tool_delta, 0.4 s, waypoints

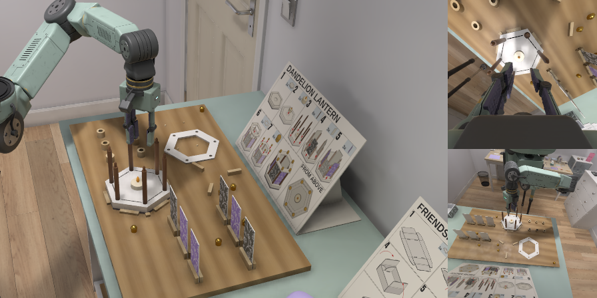R -161 851 1234, -1 100 0, 93 1 -36, 36. Base. Camera 1054, 3 58 81, 100 -5 0

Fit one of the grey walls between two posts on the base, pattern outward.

R434578507499500445500 B500500500
